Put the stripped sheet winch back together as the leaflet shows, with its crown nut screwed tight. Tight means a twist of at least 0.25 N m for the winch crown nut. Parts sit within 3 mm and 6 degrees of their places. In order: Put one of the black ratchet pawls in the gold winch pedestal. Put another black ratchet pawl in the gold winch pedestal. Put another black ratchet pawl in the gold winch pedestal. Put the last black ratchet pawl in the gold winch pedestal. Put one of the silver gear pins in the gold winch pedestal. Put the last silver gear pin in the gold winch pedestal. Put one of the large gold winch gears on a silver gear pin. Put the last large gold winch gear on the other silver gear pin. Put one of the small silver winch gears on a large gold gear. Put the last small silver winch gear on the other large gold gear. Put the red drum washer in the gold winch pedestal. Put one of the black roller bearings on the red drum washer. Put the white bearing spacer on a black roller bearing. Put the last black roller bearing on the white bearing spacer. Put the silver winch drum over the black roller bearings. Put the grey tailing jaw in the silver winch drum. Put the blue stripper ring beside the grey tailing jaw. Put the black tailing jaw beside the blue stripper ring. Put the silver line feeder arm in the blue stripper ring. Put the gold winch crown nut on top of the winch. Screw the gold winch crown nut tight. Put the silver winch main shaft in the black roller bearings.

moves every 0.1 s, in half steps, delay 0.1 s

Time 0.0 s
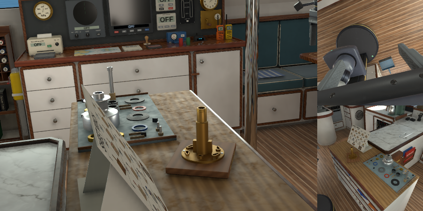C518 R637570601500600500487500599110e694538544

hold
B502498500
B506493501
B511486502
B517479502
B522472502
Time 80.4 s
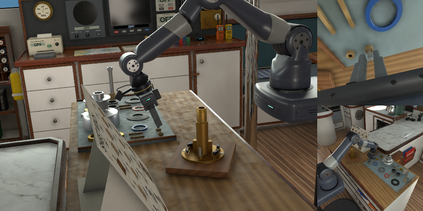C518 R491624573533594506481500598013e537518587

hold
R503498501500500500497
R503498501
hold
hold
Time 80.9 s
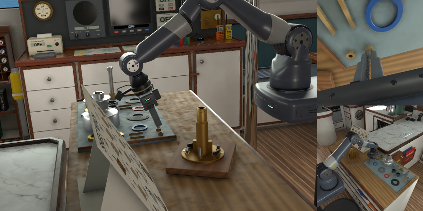C518 R491624573533594506481500598007e537518587

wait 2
R504470498
R509442491500506500500
R528438464500528500500
R545454441500552500500
R550466429500568500500
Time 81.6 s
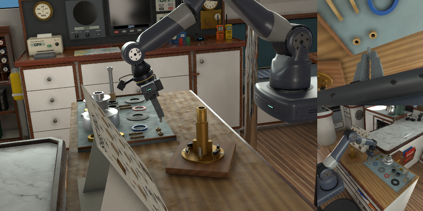C518 R498612563533594497509500600007e543509586

R550476429500572500500
R549484430498574501500
R549486430497574499500
R549488430499574498500
R549492430500574500500
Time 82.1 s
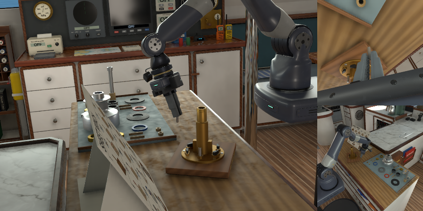C518 R511608543524594476571500570007e554498583

R548496433498574501500
R546500434498574501500
R545506432500572500500
R544514435500566500500
R537530450498546501500
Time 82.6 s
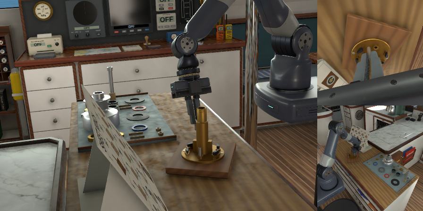C518 R522610526505594467599501516007e566491576

R523540471498522501500
R512528489
hold
hold
hold
R499502503
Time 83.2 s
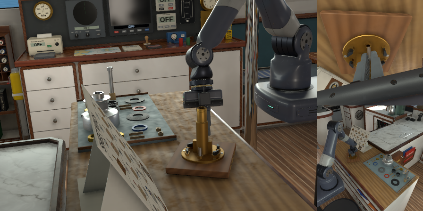C518 R525616522501594466600501507007e566493573

R499504503
R498506501
R500506500
R503506501
hold
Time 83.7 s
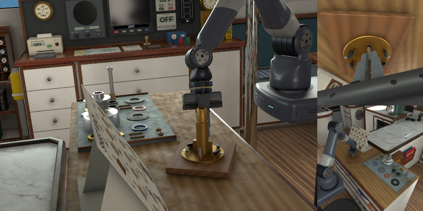C518 R525618522501594466600501507007e565494572

R504500503
R504500503
R502502504
R500502504
hold
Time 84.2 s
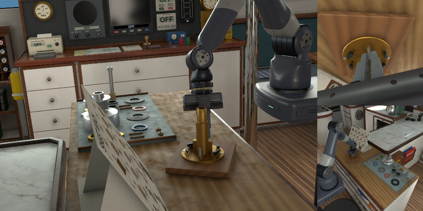C518 R525619522501594466600501507007e565495572

R501502502
R501504502
R501506502
hold
hold
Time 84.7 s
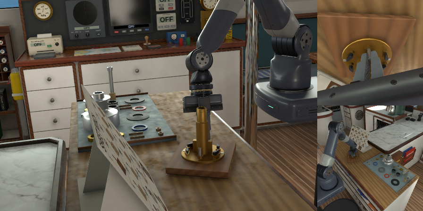C518 R525620522501594466600501507007e564495571

R501500502500500500511
hold
hold
hold
hold
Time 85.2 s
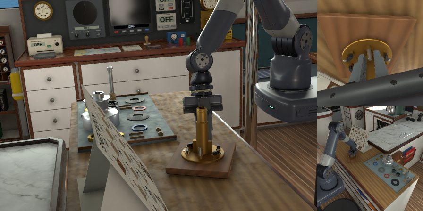C518 R525620522502594466600501507018e564495571

hold
R494468506
R483442514500502500503
R454446532500506500500
R422466549500512500507
R405480556500516500500
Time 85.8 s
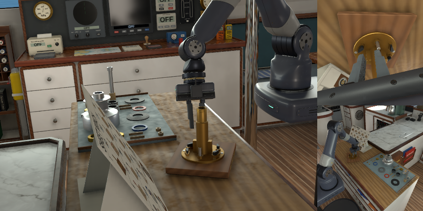C518 R512609530499594466600501500028e564492578

R404488557500518500508
R405494559500518500500
R403496560500518500508
R404500557500518500500
R404504557498518501506
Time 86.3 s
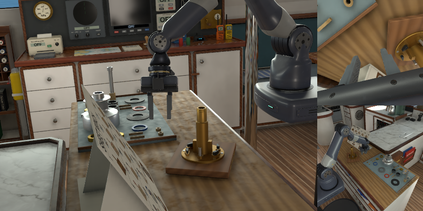C518 R485608546494594466599500483048e552499586

R405506559499518503500
R403510560501520502500
R409516554500518500500
R417524552500514500500
R437534539501508502500
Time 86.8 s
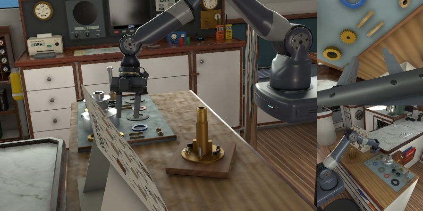C518 R461612559490594467595500469050e539513593

R462540526501504502500
R483526511
hold
hold
hold
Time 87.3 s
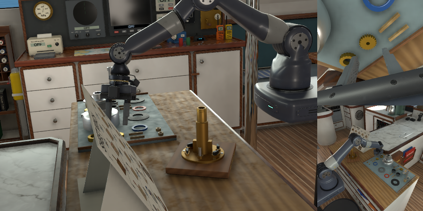C518 R456618563488594468595501467050e535519594

hold
hold
R503500501
R502500499
hold
R503498501
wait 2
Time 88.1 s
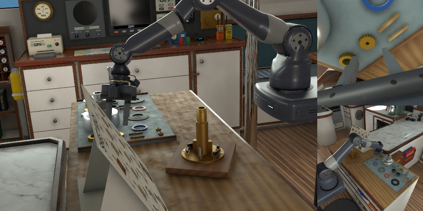C518 R456618562488594468595501467050e535519594

R501524502
R501546502
R501546502
R501532502
R501516502
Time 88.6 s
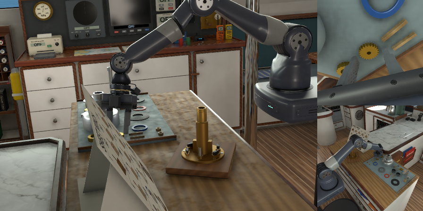C518 R456628563489594468595500467050e532525594

hold
hold
R503498501498500501493
hold
hold
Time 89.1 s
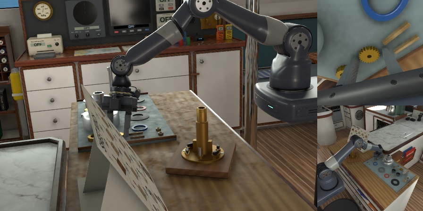C518 R456628563488594467595501467042e532525594

R501496502500500500493
hold
R502498499500500500493
hold
hold
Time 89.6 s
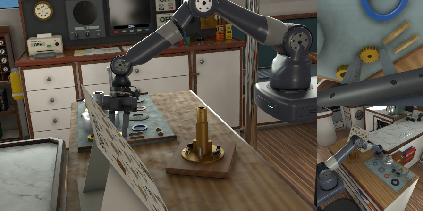C518 R456628562488594467595500467037e532525594

hold
hold
R512468489500496500500
R527442474500486500500
R544440455501462502500
R557456442500438500500
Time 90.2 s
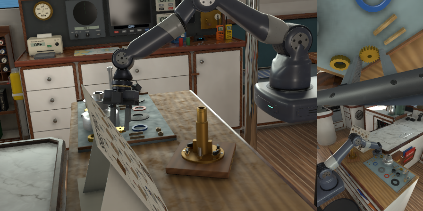C518 R463618555494594466599502488037e536518591

R558466439499428498500
R554470445499428498500
R553474451500428500500
R553476451500426500500
R553478451500426500500
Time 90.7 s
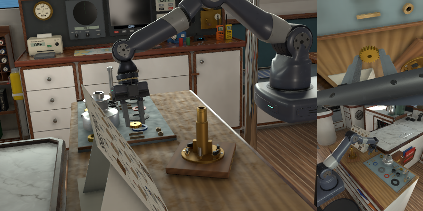C518 R477611540518594471584501554037e539517583

R553480451500428500500
R554480452499428498500
R554482452501426497500
R553484455500428500500
R553486455500428500500
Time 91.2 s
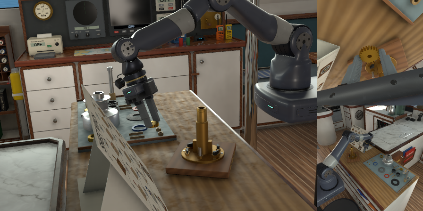C518 R490607527531594487536501593037e542520571

R553484455500428500500
R550488454500428500500
R549490457500428500500
R550492459500428500500
R551494456500428500500
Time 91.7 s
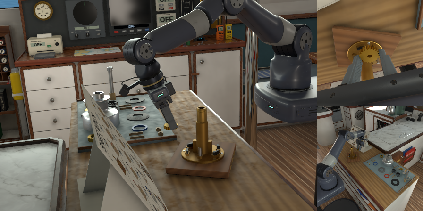C518 R504605515532594511467501594037e549521558

R554500457500428500500
R559512459502432499500
R561522462500440500500
R548540479500460500500
R528548501500482500500
